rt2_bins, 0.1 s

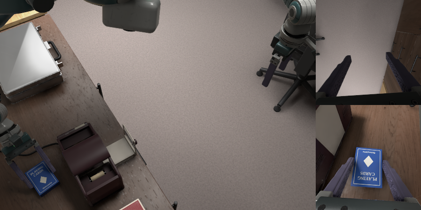R 223 -426 882, 67 10 -73, 14 -99 0, 65. L 393 298 1066, 3 -2 -100, 21 -98 3, 80. Camera 692 -319 1797, -45 30 -84, 55 84 1

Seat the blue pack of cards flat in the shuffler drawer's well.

0 135 127 140 132 132 109 62 128 128 128 128 128 128 0
